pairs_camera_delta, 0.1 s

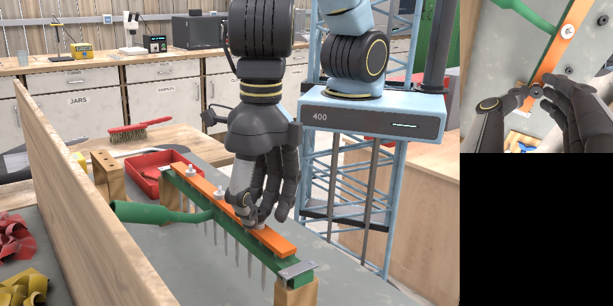R 45 88 651, 1 93 36, 57 -30 76, 23, tips 0 -24 176, 30 19 178, 0 22 179, -30 19 178. Camera 495, -1 -93 -36

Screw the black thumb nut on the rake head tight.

position x=+0 y=+0 z=+0 rotation rx=+0.2 ry=+16.7 rz=+6.4 grip=-16 thumb thumb_x=+0 thumb_y=+14 thumb_z=-5 index index_x=+0 index_y=-5 index_z=-2 middle middle_x=+0 middle_y=-8 middle_z=-3 ring ring_x=+0 ring_y=-3 ring_z=-1
